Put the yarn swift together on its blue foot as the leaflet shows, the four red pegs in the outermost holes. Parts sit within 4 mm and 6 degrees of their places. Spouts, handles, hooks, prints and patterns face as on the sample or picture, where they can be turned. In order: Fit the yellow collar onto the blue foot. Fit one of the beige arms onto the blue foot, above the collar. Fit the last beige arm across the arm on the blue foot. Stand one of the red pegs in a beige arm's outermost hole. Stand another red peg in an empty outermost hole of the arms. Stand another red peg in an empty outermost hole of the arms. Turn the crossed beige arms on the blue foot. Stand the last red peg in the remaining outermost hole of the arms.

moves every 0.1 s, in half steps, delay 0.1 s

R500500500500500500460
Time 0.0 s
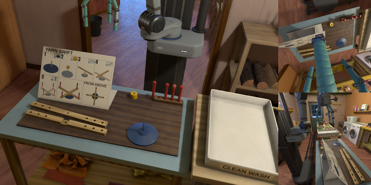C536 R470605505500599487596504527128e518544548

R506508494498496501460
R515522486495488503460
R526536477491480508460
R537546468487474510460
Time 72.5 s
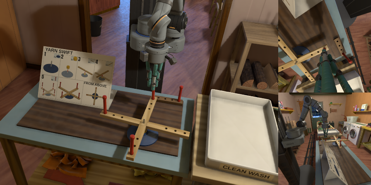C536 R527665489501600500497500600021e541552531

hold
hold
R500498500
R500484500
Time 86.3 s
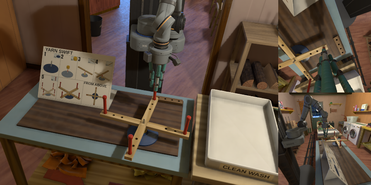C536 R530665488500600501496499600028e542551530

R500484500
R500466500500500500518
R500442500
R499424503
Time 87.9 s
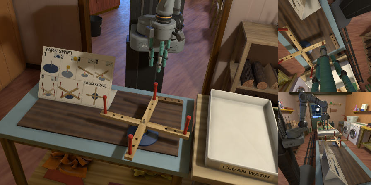C536 R530639488500600501496499600047e544546542

hold
hold
hold
hold
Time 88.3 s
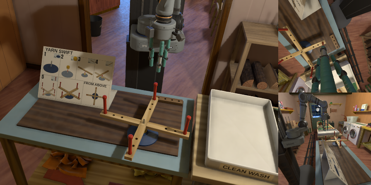C536 R530639488500600501496499600047e544546542

done
